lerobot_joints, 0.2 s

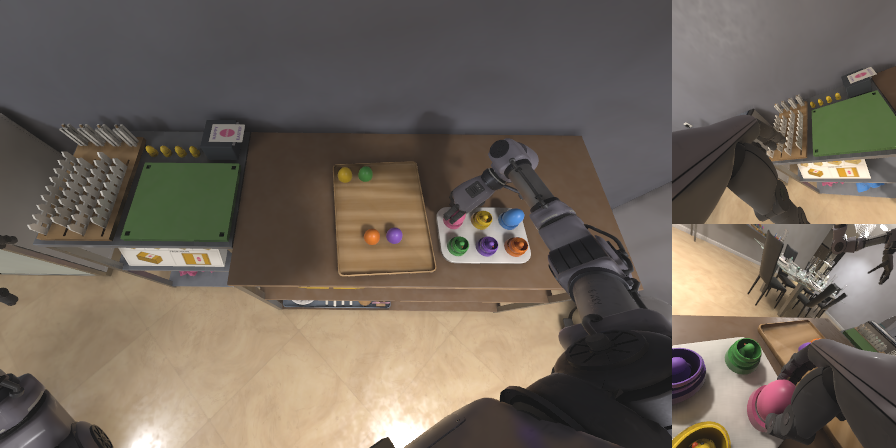R joints 7 48 66 84 -93 -111, 338 -538 59, 0 0 -100, -1 100 0, 41, tips 16 19 124, 23 74 125, 5 74 125, -12 43 55, -28 40 51. L joints 37 28 99 28 -97 4, 594 424 365, 0 0 -100, -100 0 0, 96, tips 15 12 123, 26 -105 124, 5 -106 125, -16 -106 122, -40 -102 103. Torso joints 663. Camera 210 -29 851, 33 -19 -92, -49 -87 0
{"right_j1.pos": 6.6, "right_j2.pos": 48.1, "right_j3.pos": 65.7, "right_j4.pos": 83.5, "right_j5.pos": -93.3, "right_j6.pos": -110.7, "right_grip.pos": 42, "right_thumb_x.pos": 15.7, "right_thumb_y.pos": 18.8, "right_thumb_z.pos": 124.2, "right_index_x.pos": 23.0, "right_index_y.pos": 74.5, "right_index_z.pos": 125.4, "right_middle_x.pos": 5.0, "right_middle_y.pos": 74.4, "right_middle_z.pos": 124.9, "right_ring_x.pos": -11.8, "right_ring_y.pos": 42.8, "right_ring_z.pos": 55.4, "right_little_x.pos": -27.7, "right_little_y.pos": 40.0, "right_little_z.pos": 50.6, "left_j1.pos": 36.8, "left_j2.pos": 28.2, "left_j3.pos": 98.5, "left_j4.pos": 28.5, "left_j5.pos": -97.3, "left_j6.pos": 4.0, "left_grip.pos": 100, "left_thumb_x.pos": 15.0, "left_thumb_y.pos": 12.0, "left_thumb_z.pos": 123.1, "left_index_x.pos": 25.9, "left_index_y.pos": -105.4, "left_index_z.pos": 124.4, "left_middle_x.pos": 5.0, "left_middle_y.pos": -106.2, "left_middle_z.pos": 125.3, "left_ring_x.pos": -16.1, "left_ring_y.pos": -106.3, "left_ring_z.pos": 121.7, "left_little_x.pos": -39.7, "left_little_y.pos": -102.0, "left_little_z.pos": 103.2, "t1.pos": 662.9}

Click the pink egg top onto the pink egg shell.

{"right_j1.pos": 6.9, "right_j2.pos": 46.9, "right_j3.pos": 64.0, "right_j4.pos": 82.4, "right_j5.pos": -92.5, "right_j6.pos": -111.7, "right_grip.pos": 26, "right_thumb_x.pos": 16.7, "right_thumb_y.pos": 38.8, "right_thumb_z.pos": 120.2, "right_index_x.pos": 22.0, "right_index_y.pos": 62.5, "right_index_z.pos": 123.4, "right_middle_x.pos": 5.0, "right_middle_y.pos": 63.9, "right_middle_z.pos": 123.2, "right_ring_x.pos": -11.6, "right_ring_y.pos": 42.4, "right_ring_z.pos": 55.9, "right_little_x.pos": -27.3, "right_little_y.pos": 39.4, "right_little_z.pos": 51.2, "left_j1.pos": 37.0, "left_j2.pos": 28.5, "left_j3.pos": 98.5, "left_j4.pos": 28.7, "left_j5.pos": -97.5, "left_j6.pos": 4.0, "left_grip.pos": 100, "left_thumb_x.pos": 15.0, "left_thumb_y.pos": 11.9, "left_thumb_z.pos": 123.1, "left_index_x.pos": 25.9, "left_index_y.pos": -105.4, "left_index_z.pos": 124.4, "left_middle_x.pos": 5.0, "left_middle_y.pos": -106.2, "left_middle_z.pos": 125.3, "left_ring_x.pos": -16.1, "left_ring_y.pos": -106.3, "left_ring_z.pos": 121.7, "left_little_x.pos": -39.7, "left_little_y.pos": -102.0, "left_little_z.pos": 103.2, "t1.pos": 661.6}
